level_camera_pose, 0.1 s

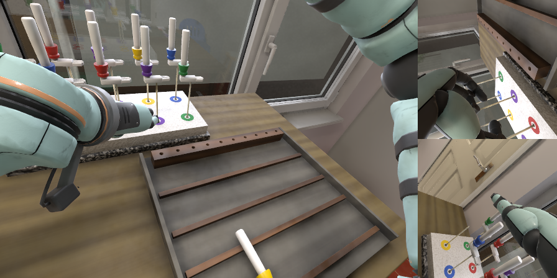R -134 89 271, -23 97 7, -93 -24 28, 25, tips 47 87 63, 22 121 81, 3 129 86. L -106 229 280, -41 65 64, -84 1 -55, 19, tips 13 -18 90, 14 -61 91, 5 -37 62. Base. Head -29 20. Camera 383, 12 64 76, 98 -18 0
R466522318477597507407476528025t500500500i500500500m500500500 L474557320459565564416501445019t500500500i500500500m500500500 B500500500 E500500

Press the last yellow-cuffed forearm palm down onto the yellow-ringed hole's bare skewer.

Ri500500501m500500501 L486561317465575555415500447019i500499500
